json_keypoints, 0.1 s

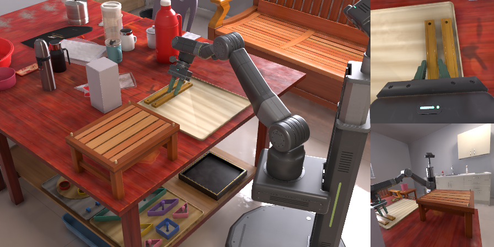R 645 -351 29, 23 53 -81, 92 -40 0, 29. Base. Camera 22 1509 1201, 24 -79 -57, -96 -28 -1
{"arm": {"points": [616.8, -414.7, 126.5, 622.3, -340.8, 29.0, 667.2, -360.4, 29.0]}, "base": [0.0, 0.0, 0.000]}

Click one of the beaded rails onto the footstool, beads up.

{"arm": {"points": [616.9, -414.5, 131.9, 627.4, -342.7, 34.4, 662.4, -358.0, 34.4]}, "base": [0.0, 0.1, 0.000]}
